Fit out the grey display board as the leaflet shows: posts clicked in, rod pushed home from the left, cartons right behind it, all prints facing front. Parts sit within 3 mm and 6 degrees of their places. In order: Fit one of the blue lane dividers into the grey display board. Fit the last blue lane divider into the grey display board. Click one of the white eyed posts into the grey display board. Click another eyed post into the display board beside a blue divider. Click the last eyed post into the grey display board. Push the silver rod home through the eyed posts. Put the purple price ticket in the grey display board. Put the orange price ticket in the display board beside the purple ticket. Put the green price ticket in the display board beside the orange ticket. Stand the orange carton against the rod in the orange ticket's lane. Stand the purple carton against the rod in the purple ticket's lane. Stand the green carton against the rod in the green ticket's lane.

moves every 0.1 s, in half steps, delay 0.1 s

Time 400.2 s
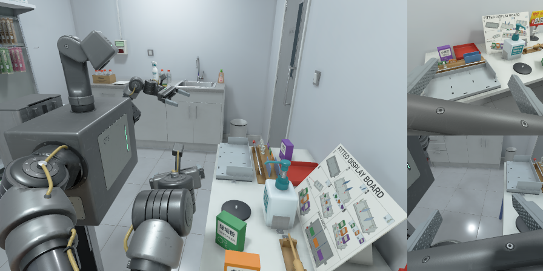C523 R487593395490532594597484516110e480600276 L479575548589522460455525414110e380605552

hold
R500496500 L500496500
R500484500e500484500 L500484500e500484500
R500468500e500468500 L500468500e500468500
R500454500e500454500 L500454500e500454500
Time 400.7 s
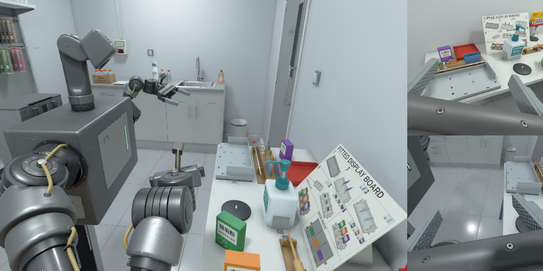C523 R487592395490532594597484516110e480599276 L479574548589522460455525414110e380604552

R498446500e504448501 L498444500e502448502
R500444500e504448501 L500444500e502448502
R500450500e502452500 L500450500e502452502
R500456500e500456500 L500456500e500456500
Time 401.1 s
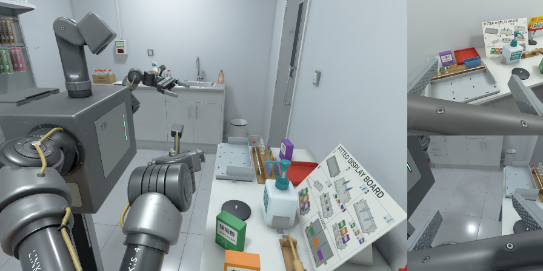C523 R487581395490532594597484516110e481588276 L479563548589522460455525414110e381594553

R500456500e500458500 L500456500e500458500
R500460500e498460500 L500460500e498460498
R500458500e498458500 L500458500e498458498
R500458500e498456500 L500458500e498456498
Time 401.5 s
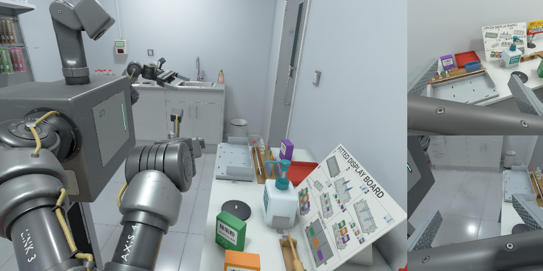C523 R487571395490532594597484516110e481579276 L479554548589522460455525414110e381585553

R500464498e496460499 L500464500e497460495
R500480498e494476499 L500480500e497476495
hold
hold
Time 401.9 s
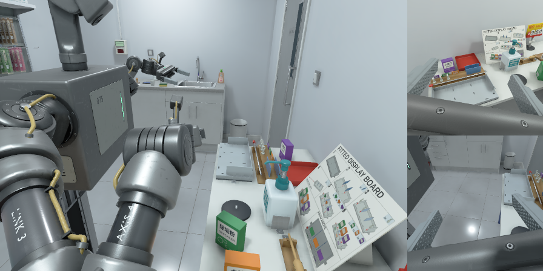C523 R487565395490532594597484516110e480572275 L479548548589522460455525414110e380577552

L500498500
hold
hold
B500500502
B500500508
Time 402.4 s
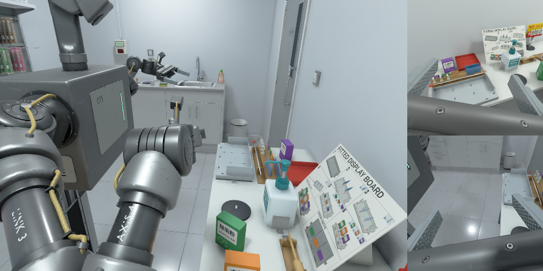C523 R487565395490532594597484516110e480572275 L479548548589522460455525414110e380577552

B500500517
L500500500 B500500527
L498500501 B500500536
R499500504 B500500544
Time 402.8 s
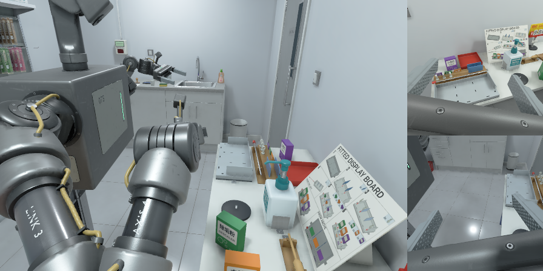C523 R488565398486532594597484520110e486572279 L474547551590522463458525413110e374577551

B500500552
B500500559
L497500501 B500500566
B500500572
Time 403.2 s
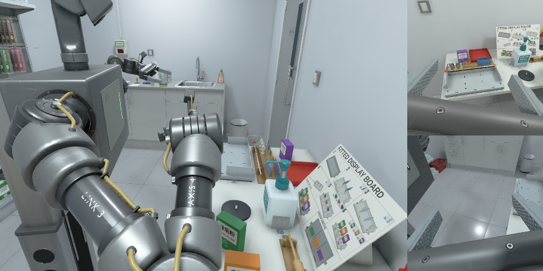C523 R489565409475532591593484532110e504572292 L456547559594522475469525408110e354577545

B500500576
B500500580
B500500582
B500500585
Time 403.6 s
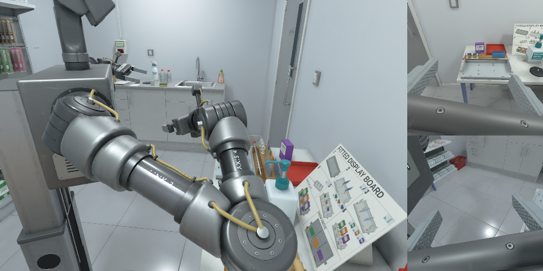C523 R487565428454532583583484553110e527572316 L419548566597522498492525403110e326577530

B500500586
L499498499 B500500587
B500500584
B500500583
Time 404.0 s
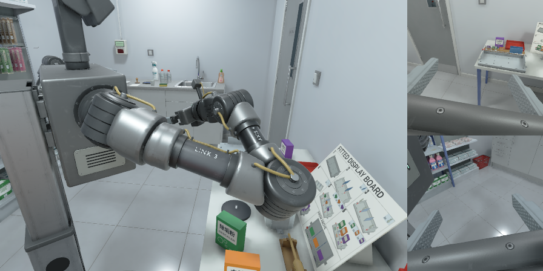C523 R480565448435532569568484572110e547572349 L380547565595522522516525404110e299577507

B500500581
B500500576
B500500571
B500500565
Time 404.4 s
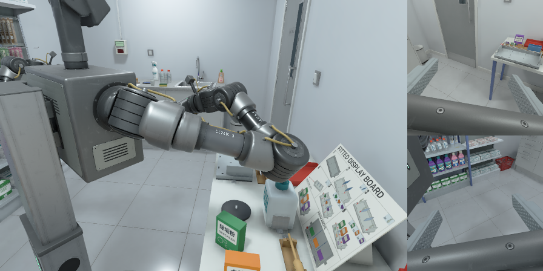C523 R469565464421532552549484586110e557572383 L345547555587522543538525411110e280577480

L503500501 B500500558
B500500551
B500500542
B500500534
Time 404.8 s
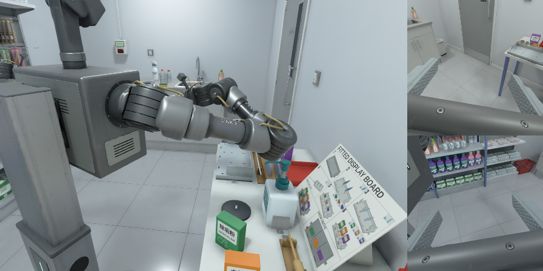C523 R459565474413532537534484593110e560572410 L321548542579522557552525419110e270577457

B500500526
R501498498 L502500500 B500500517
L504500501
R502500500 B504500501
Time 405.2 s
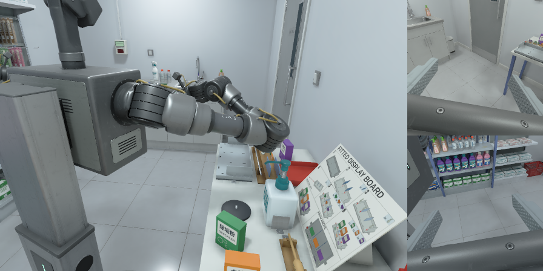C523 R454565478410532531527484595110e559572422 L311547535574522563558525423110e266577446

L502498502 B511500499
B521500499
B530500499
B539500499
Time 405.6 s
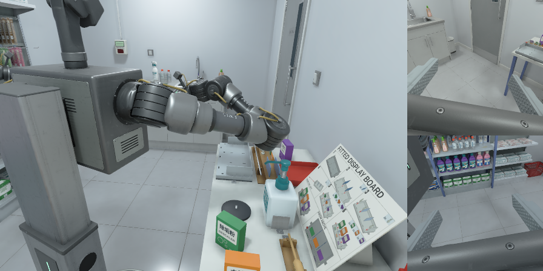C523 R455564481410532530526483595110e561572426 L312547538574522564559525423110e268577450

B546500500
B554500500
B559500499
B564500499
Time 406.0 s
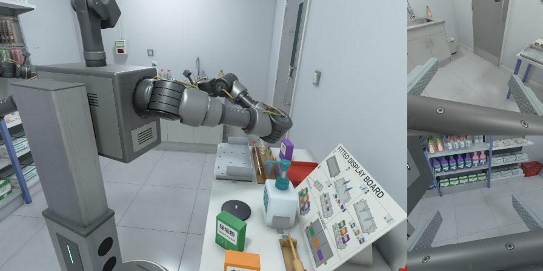C523 R463565498410532530526484595110e569572442 L321547555574522564559525423110e276577467

B569500499
B571500499
B572500499
B574500499
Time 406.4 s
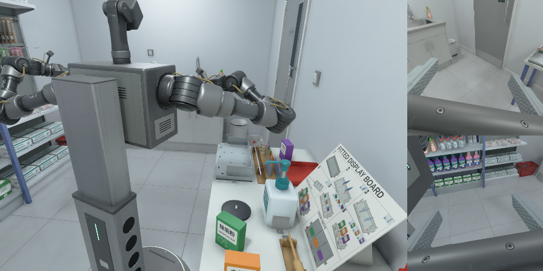C523 R476565523410532530526484595110e582572467 L334547581574522564559525423110e289577492

B572500499
B571500499
B567500499
B563500499
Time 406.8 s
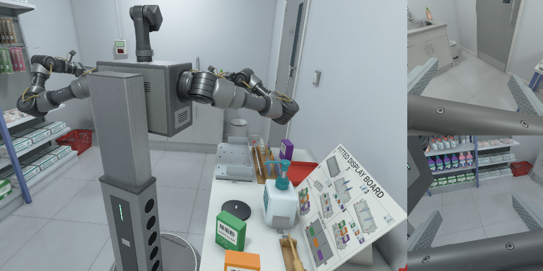C523 R488565547410532530527484595110e595572493 L346547605574522563558525423110e302577519

R499498496 B558500499
B551500500
B544500500
B536500500
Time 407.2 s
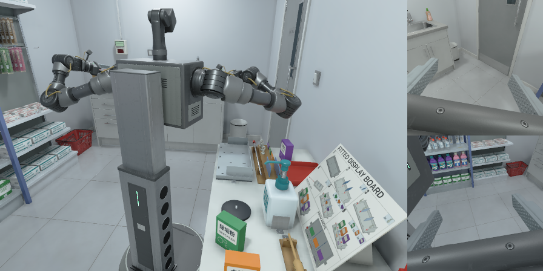C523 R501565572410532531527484595110e606572515 L359548630574522563558525423110e313577542

B528500500
B519500500
B509500500
B502500496
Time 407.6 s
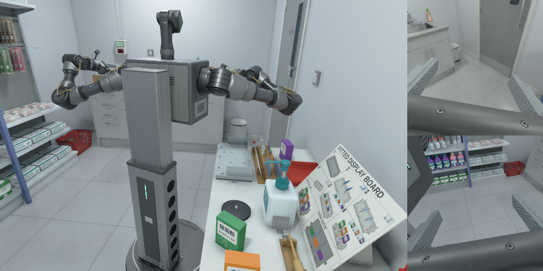C523 R507565583410532531527484595110e612572526 L364548642574522563558525423110e319577553

B500500489
B500500479
Re505490495 B501500468
R505502503 L505500505 B501500458
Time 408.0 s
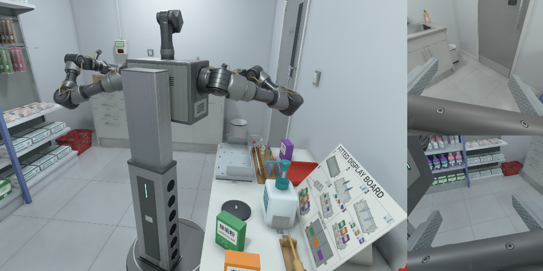C523 R508564581411532533529484594110e612572522 L368547644576522561556525421110e320577557

Re507484490 L505500503 B502500448
B502500441
Re505486492 B502500434
L502500499 B502500429
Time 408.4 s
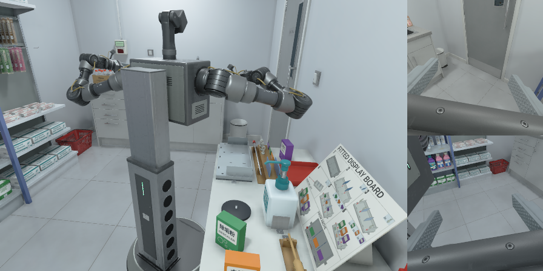C523 R518565575417532546543484589110e613569499 L388547656584522550544525414110e328577577

R502500499e504488494 L503500501 B502500422
Re503490494 B502500419
B502500417
B503500415
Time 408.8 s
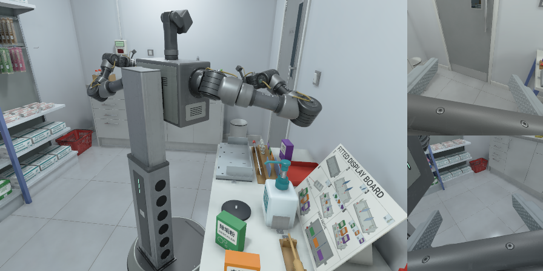C523 R530565561429532562561484578110e606567466 L420548669593522530525525406110e344577605

B503500415
B503500416
B502500420
B502500423
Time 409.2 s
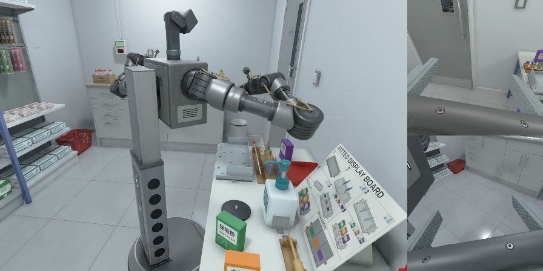C523 R538565545444532576576484563110e590566432 L454547674597522510504525403110e370577630

B502500429
B502500436
B502500445
R499500502e501510507 B502500453
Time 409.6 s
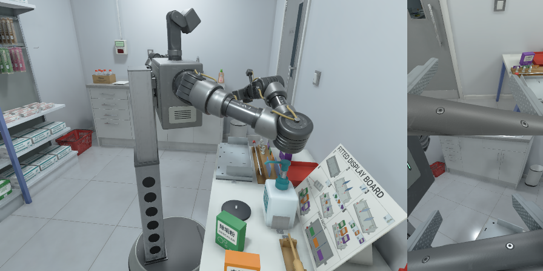C523 R543565526463532587589484543110e570566407 L492547671597522487481525405110e396577647

Re502514510 L497500501 B502500461
B501500471
Re501512507 L497500501 B500500482
R499498502 B500500492
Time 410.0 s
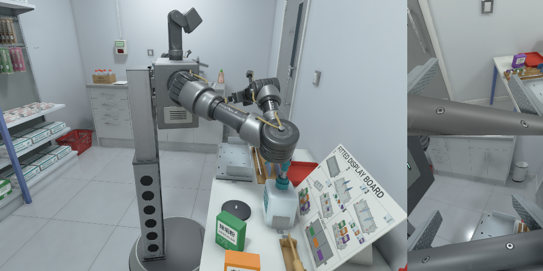C523 R544565518473532591593484533110e558568396 L510548667595522476471525408110e412577654

Re503522514 L495500502
hold
hold
hold
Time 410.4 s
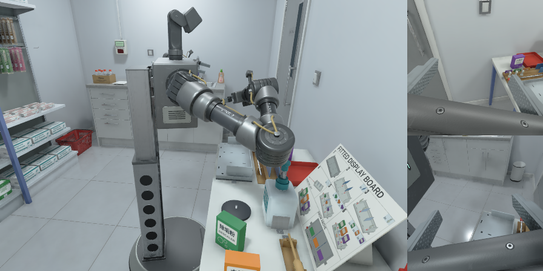C523 R544565516475532591594484531110e556572397 L512547666594522474469525408110e414577654

hold
hold
hold
R516498493 L511506494501502503500
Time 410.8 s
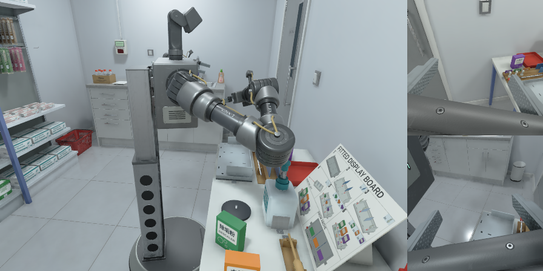C523 R544565516475532591594484531110e556572397 L512547666594522474469525408110e414577654

R531498486 L525514486505504504500
R542498480495504502500 L536520480508508507500
R545500477490510505500 L540524475509510510460
R553500473487516506500 L548530469510512513460
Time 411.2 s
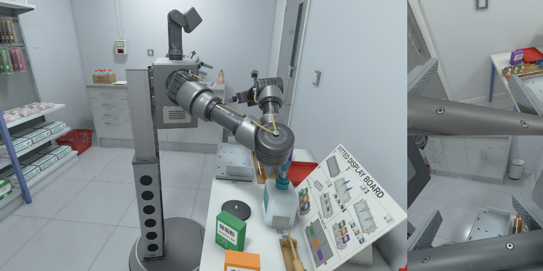C523 R550564513476534591594485530110e555571395 L518550663592527471464527411110e415576656

R557500470486518508500 L558536462511514515460
R563498464484520507500 L571544450513516516460e547476540
R567500460484522509500 L580550439513518516460
R576502448482524508500 L582554433514518514460
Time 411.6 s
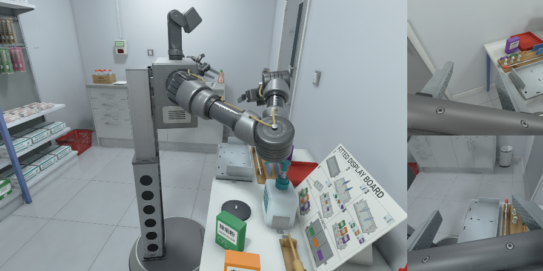C523 R562564506486542590598493518110e554565392 L530559655585538465452530417059e422571663

R583502436479528509500 L579554430512518513500
R585502424479532509500 L575554424510518513500
R579504417481532510500 L571552422510518513500
R573506410481534510500 L569554417510518513500e588448538
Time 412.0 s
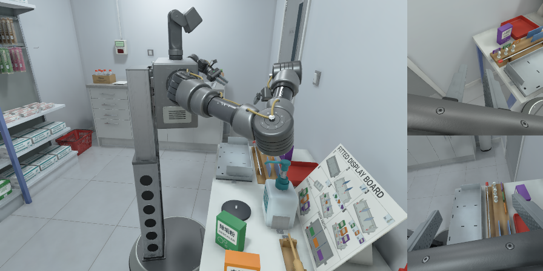C523 R579565493501553585600501499110e551557387 L546570640576550458439531427026e435562671

R566508408481534510500 L565552416510516513500
R555510403482536508500 L560552412509516510500
R545512400484536507500 L554554410509518510500
R537514394485536505500e445468459 L549552406509518510500
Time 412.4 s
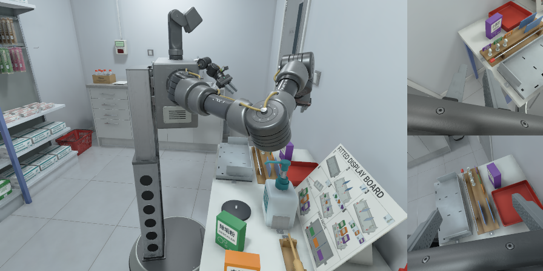C523 R592566474516564575596506474110e545551382 L560581622566559453428530437026e454550679

R529516393487536506500e441468460 L546550404509516510500
R519520391489538506500 L543550401509516510500
R512522391490538505500 L541548400509516510500
R507526389490538503500 L538548397509516510500
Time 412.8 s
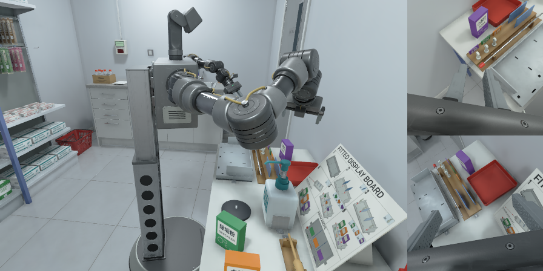C523 R597570451531571563586507449110e534546373 L569592603555567450419529449026e481537679

R503526392492538503500 L534546395507516509500e645466451
R500526401493536502500 L530546394507518509500
R498524411496534500500 L528546395507518509500
R497522424496530500500 L524546394507516509500
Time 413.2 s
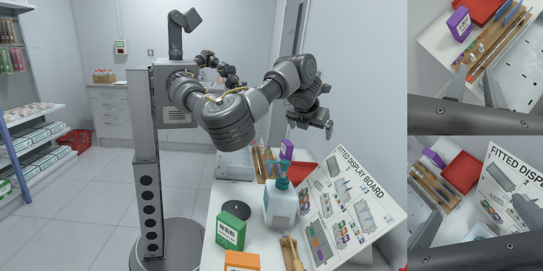C523 R598575432544574551572505431110e519544367 L575600584545572448412526459026e511530670

R498520433497528501500 L522544395507516509500
R499520437498526499500 L520546394507516509500e609500407
R498520439496526499500 L520544394507516509500e602504398
R498518445496524499500 L518544393507516509500e592510394
